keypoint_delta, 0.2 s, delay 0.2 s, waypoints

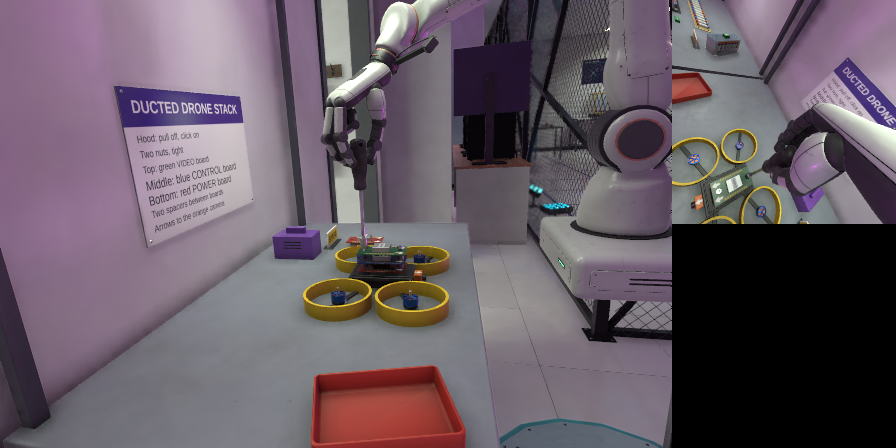R 43 70 839, -1 100 1, -92 0 -39, 26, tips 22 42 176, 34 89 178, 9 90 178, -15 61 79, -31 60 72. Base. Camera 1215, -2 25 97, 100 8 0

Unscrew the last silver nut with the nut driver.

R500500502473500506523500489t501516496i499493498m500492497r500500500l501500500 B500500500
